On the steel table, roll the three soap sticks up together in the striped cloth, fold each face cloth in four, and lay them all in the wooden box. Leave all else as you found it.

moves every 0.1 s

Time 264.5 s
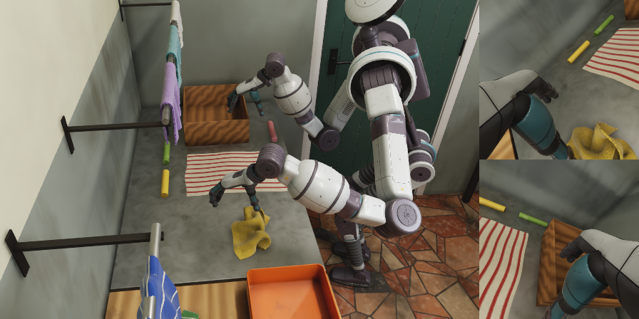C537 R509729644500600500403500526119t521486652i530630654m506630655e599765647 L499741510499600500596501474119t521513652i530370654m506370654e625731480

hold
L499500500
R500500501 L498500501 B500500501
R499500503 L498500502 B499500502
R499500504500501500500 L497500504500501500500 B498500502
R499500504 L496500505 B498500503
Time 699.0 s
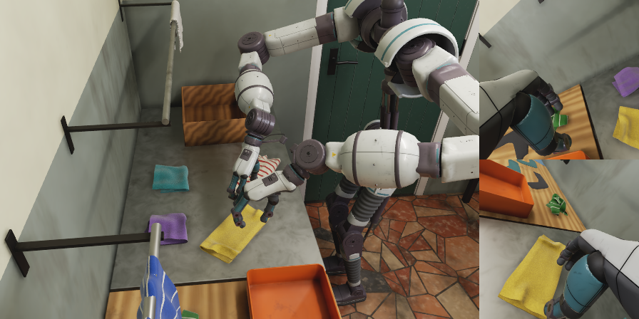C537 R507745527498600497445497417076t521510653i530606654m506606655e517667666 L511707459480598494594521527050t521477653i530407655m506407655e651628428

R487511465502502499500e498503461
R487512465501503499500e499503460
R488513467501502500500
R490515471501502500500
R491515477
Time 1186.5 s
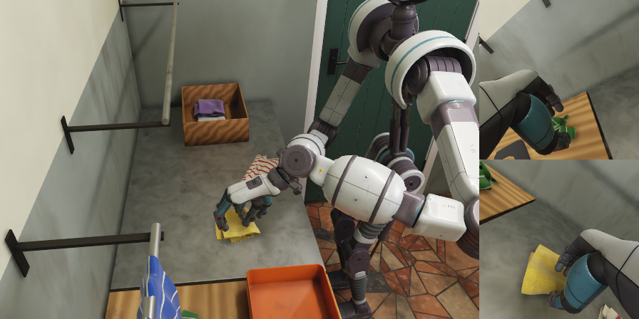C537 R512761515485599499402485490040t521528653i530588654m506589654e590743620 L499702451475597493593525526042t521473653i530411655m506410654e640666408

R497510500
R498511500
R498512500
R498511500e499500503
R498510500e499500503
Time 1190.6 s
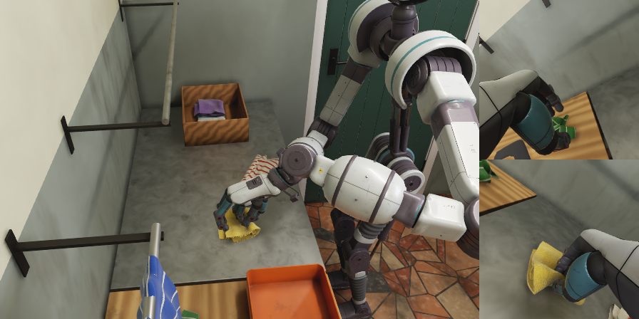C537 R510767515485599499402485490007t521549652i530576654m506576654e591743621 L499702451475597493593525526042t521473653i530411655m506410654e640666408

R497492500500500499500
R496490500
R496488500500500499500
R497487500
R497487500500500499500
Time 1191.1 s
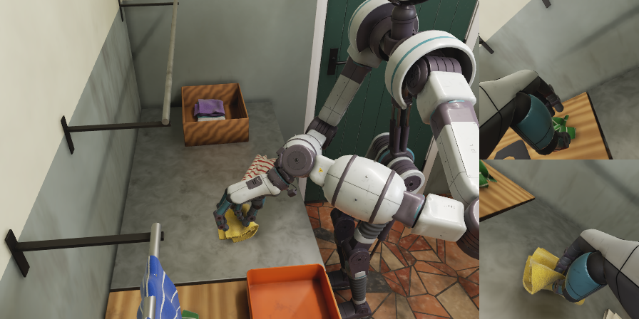C537 R508762515486599499402486490007t520549652i530576654m506576654e589742620 L499702451475597493593526526042t521473653i530411655m506410654e640666408

R497486500
R496484500e491496497
R496483502e491496498
R495481504e491496499
R495479505e491496499
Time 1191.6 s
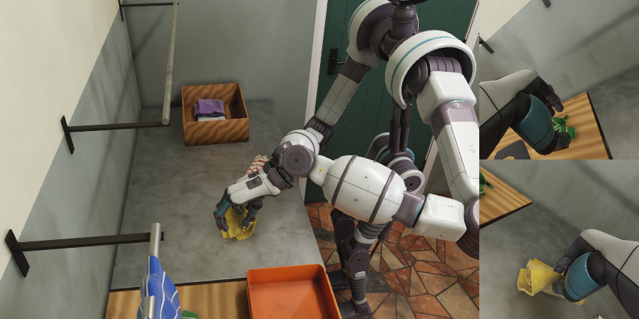C537 R506753516487599499401486490007t520549652i530576654m506576654e585740619 L499702451475597493593525526042t521473653i530411655m506410654e640666408

R494476507
R495475508
R495474508
R494473509
R494474509
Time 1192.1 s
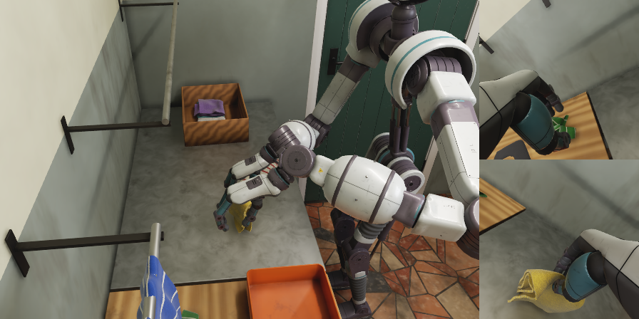C537 R503740520486599498401486490007t520549652i530576654m506576654e580738618 L499702451475597493593525526042t521473653i530411655m506410654e640666408

R494476508e488494500
R495479508e488494500
R496481507e490495500
R497486506
R497488504
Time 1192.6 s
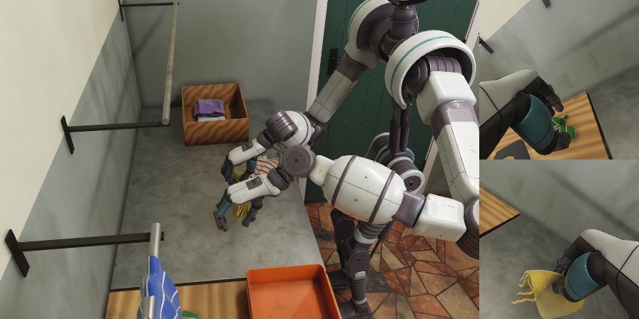C537 R501729524486599498401486490007t520549652i530576654m506576654e575736618 L499702451475597493593525526042t521473653i530411655m506410654e640666408

R499493503
R500498501
hold
hold
hold
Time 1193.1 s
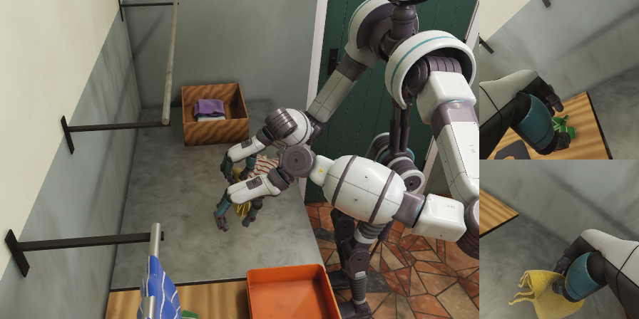C537 R500727525487599499401486490007t520549652i530576654m506576654e574735618 L499702451475597493593525526042t521473653i530411655m506410654e640666408

hold
hold
hold
hold
hold
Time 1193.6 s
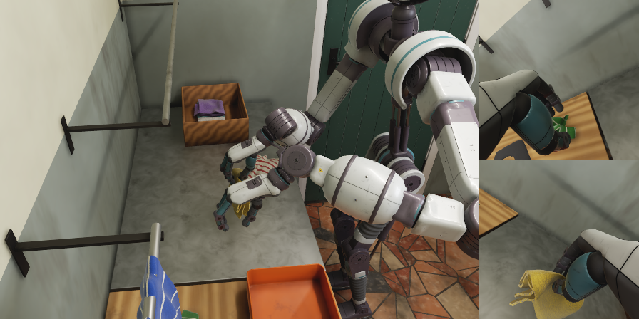C537 R500727525486599499401486490007t520549652i530576654m506576654e574735618 L499702451475597493593525526042t521473653i530411655m506410654e640666408

R497494506
R494489513
R490483521
R489481526500500500500
R487479531e489494518
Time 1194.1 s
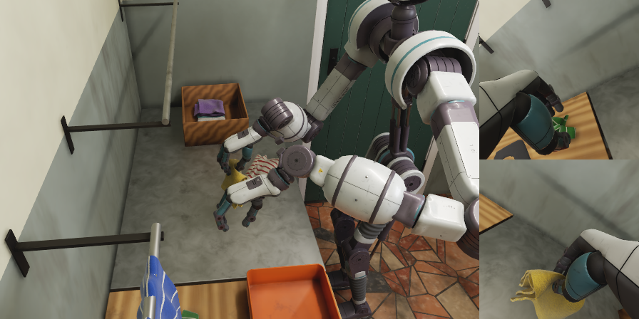C537 R497721532486599499401486490007t520549652i530576654m506576654e571734622 L499702451475597493593525526042t521473653i530411655m506410654e640666408

R487478533500500501500e488494520
R486479534e489494521
R486483534e485490529
R487486534e482485538
R488489535500501500500e488488536
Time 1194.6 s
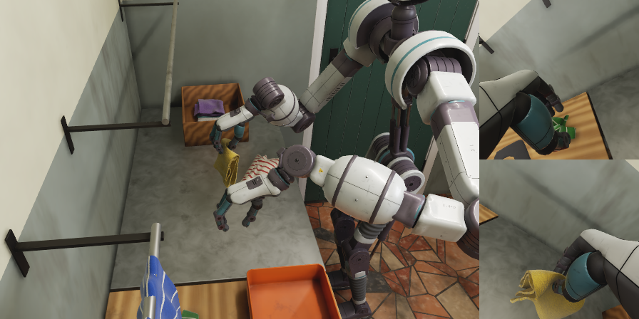C537 R490711550485599498402485490007t520549652i530576654m506576654e564729637 L499702451475597493593526526042t521473653i530411655m506410654e640666408

R488492537e497494531
R488492539500500500500e501496530
R488492542e502496532
R487493544e504496533
R487493546500500501500e505495533
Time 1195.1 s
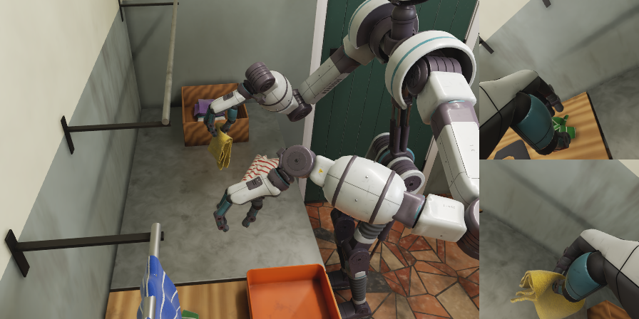C537 R483707571485599498402485490007t520549652i530576654m506576654e564726653 L499702451475597493593525526042t521473653i530411655m506410654e640666408

R487492546e506493534
R488494546
R487493545
R488495544
R489496543
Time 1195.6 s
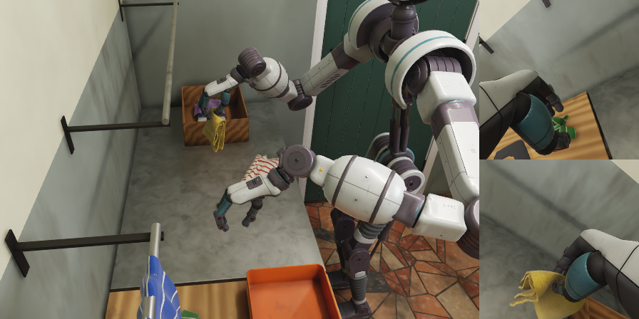C537 R476703595484599498402484490007t520549652i530576654m506577654e568723670 L499702451475597493593525526042t521473653i530411655m506410654e640666408

R490496540
R490496536
R492496532
R493497528500501501500
R494499522
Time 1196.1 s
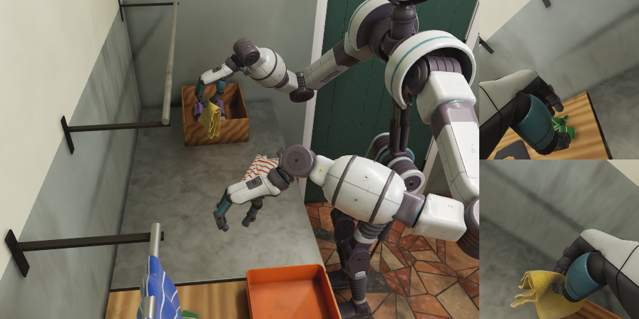C537 R472701614483599498402483490007t520549652i530576654m506577654e572719682 L499702451475597493593525526042t521473653i530411655m506410654e640666408

R496500516
R498499509
hold
hold
hold
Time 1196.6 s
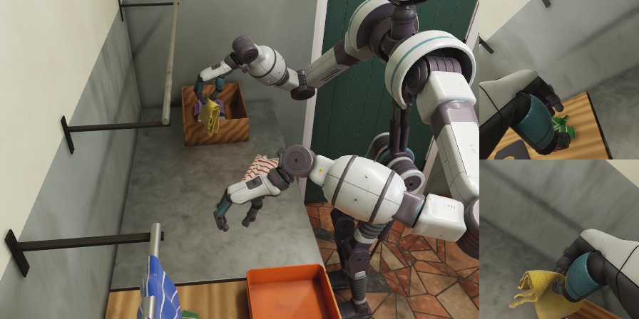C537 R471701618483599498402483491007t520549652i530576654m506577654e574719685 L499702451475597493593525526042t521473653i530411655m506410654e640666408

hold
hold
hold
hold
hold
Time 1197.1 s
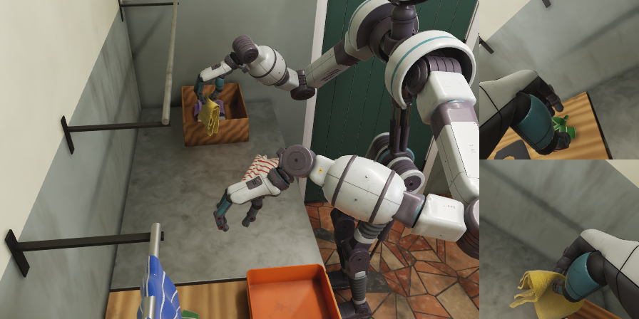C537 R471701618483599498402483491007t520549652i530576654m506577654e574719685 L499702451475597493593525526042t521473653i530411655m506410654e640666408

hold
hold
hold
hold
hold
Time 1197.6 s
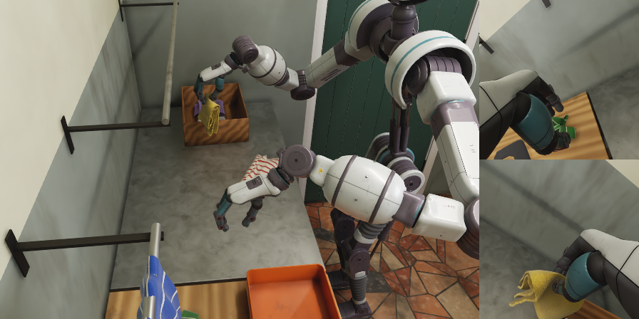C537 R471701618483599498402483491007t520549652i530576654m506577654e574719685 L499702451475597493593525526042t521473653i530411655m506410654e640666408

hold
R499499507
R497497514
R496496522
R495495528
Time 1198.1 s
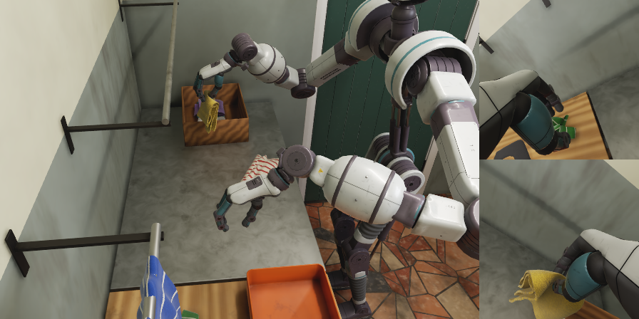C537 R470700623483599499402483491007t520549652i530576654m506577654e575717688 L499702451475597493593525526042t521473653i530411655m506410654e640666408

R494495532
R494496534
R494498534
R493498535
R493499537
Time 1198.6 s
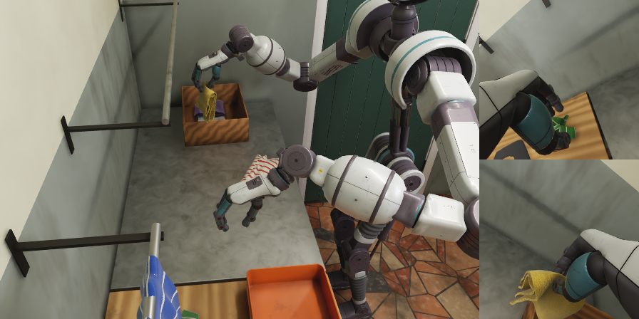C537 R466698641483599498402483491007t520549652i530576654m506577654e579713697 L499702451475597493593525526042t521473653i530411655m506410654e640666408

R493500539
R493501541
R493501543
R494502541
R494502537
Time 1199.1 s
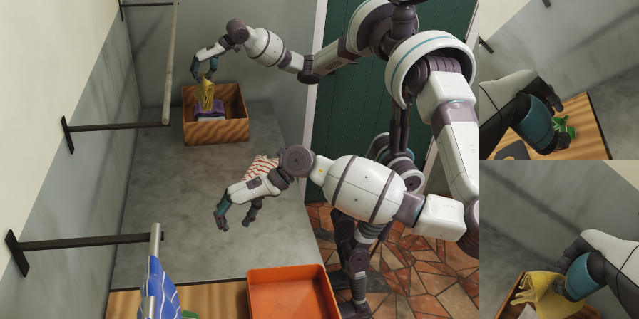C537 R462699663483599498402483491007t520549652i530576654m506577654e586708706 L499702451475597493593525526042t521473653i530411655m506410654e640666408

R494502529
R495504523
R496511517
R497519514500500501500
R498526511500500502500
